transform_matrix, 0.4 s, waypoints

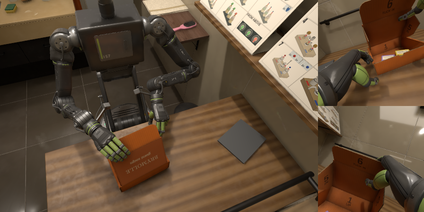R 572 -65 1023, 64 55 -54, 58 11 81, 27, tips 15 27 124, 21 71 125, 4 67 125, -13 68 122, -27 70 110. L 447 85 893, 37 -34 -87, -93 -20 -32, 56, tips 15 -11 124, 23 -82 125, 6 -83 125, -10 -40 66, -22 -40 59. Base. Camera 895 -55 1734, -56 20 -81, 30 95 3
right matrix: -0.500 0.582 0.642 0.572 0.830 0.110 0.547 -0.065 0.247 0.806 -0.538 1.023; gripper: 0.027; thumb: 0.015 0.027 0.124; index: 0.021 0.071 0.125; middle: 0.004 0.067 0.125; ring: -0.013 0.068 0.122; little: -0.027 0.070 0.110
left matrix: 0.064 -0.927 0.371 0.447 -0.920 -0.198 -0.337 0.085 0.386 -0.320 -0.865 0.893; gripper: 0.056; thumb: 0.015 -0.011 0.124; index: 0.023 -0.082 0.125; middle: 0.006 -0.083 0.125; ring: -0.010 -0.040 0.066; little: -0.022 -0.040 0.059
base: 0.000 0.000 0.000

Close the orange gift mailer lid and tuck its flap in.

right matrix: -0.411 0.764 0.497 0.564 0.860 0.145 0.489 -0.059 0.302 0.629 -0.717 1.065; gripper: 0.040; thumb: 0.015 0.020 0.124; index: 0.022 0.075 0.126; middle: 0.004 0.074 0.125; ring: -0.013 0.074 0.122; little: -0.027 0.076 0.110
left matrix: 0.080 -0.944 0.321 0.443 -0.925 -0.190 -0.329 0.084 0.372 -0.270 -0.888 0.877; gripper: 0.041; index: 0.020 -0.060 0.121; little: -0.021 -0.040 0.059
